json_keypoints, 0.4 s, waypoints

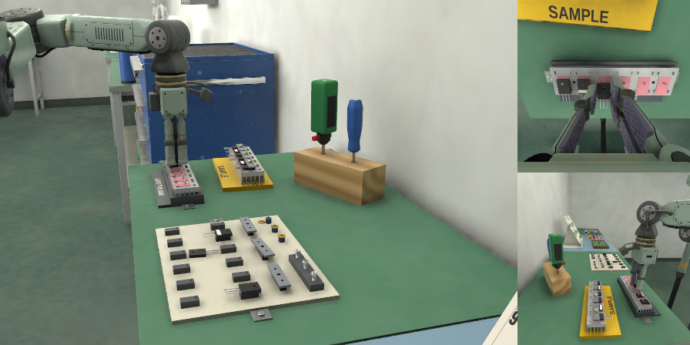R 557 158 829, 0 0 -100, 3 -100 0, 19. Base. Camera 499 -941 1130, 20 93 -30, 98 -22 -1
{"arm": {"points": [557.4, 158.2, 949.4, 556.7, 177.6, 829.3, 558.0, 138.2, 829.4]}, "base": [0.0, 0.0, 0.000]}

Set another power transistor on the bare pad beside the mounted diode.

{"arm": {"points": [558.4, 157.1, 938.2, 557.3, 173.7, 818.3, 558.5, 142.0, 818.1]}, "base": [-0.5, 0.1, 0.000]}
